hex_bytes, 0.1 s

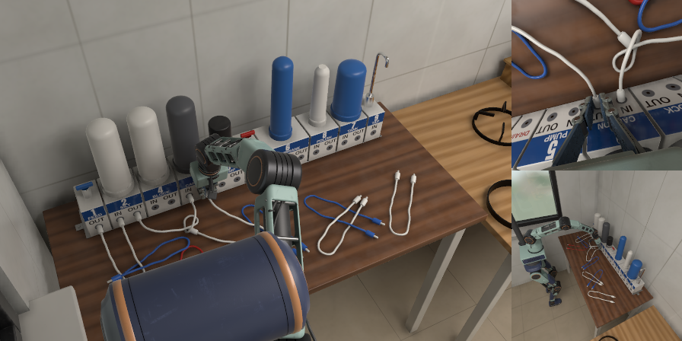R -161 1243 1053, -13 95 29, -91 0 -41, 15. Base. Camera 1298, -1 74 68, 100 1 0

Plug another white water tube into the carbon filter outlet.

800800800800800800BBF800800800
